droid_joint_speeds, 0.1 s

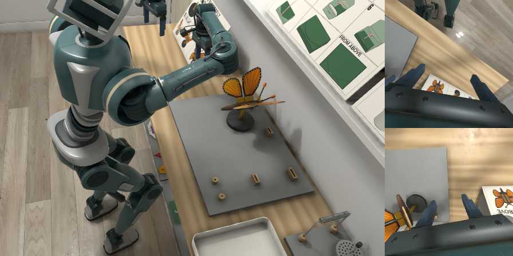R joints 108 15 -99 83 -74 93 -104, 479 -38 210, 1 -9 -100, 16 98 -8, 60. L joints 123 48 -99 113 -63 96 -115, 380 182 280, 0 0 -100, 0 100 0, 110. Torso joints 351. Base. Camera -310 -868 1003, 47 50 -73, 79 -61 10

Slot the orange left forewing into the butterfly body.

done
